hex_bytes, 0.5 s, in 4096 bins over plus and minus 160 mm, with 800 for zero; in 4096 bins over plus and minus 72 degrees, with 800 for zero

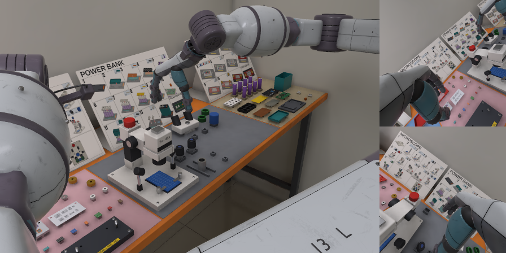R -63 405 927, 0 100 0, -81 0 58, 108, tips 21 -6 153, 30 122 155, 6 122 155. L -296 384 565, 0 100 0, 49 0 -87, 42, tips 21 -27 153, 30 -89 155, 6 -89 154. Base. Camera 608, -1 47 88, 100 2 0

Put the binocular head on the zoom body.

53899486180B811BCC18E800800800800800800800800800800800800800800800A5C800800800800800800800800800800800800
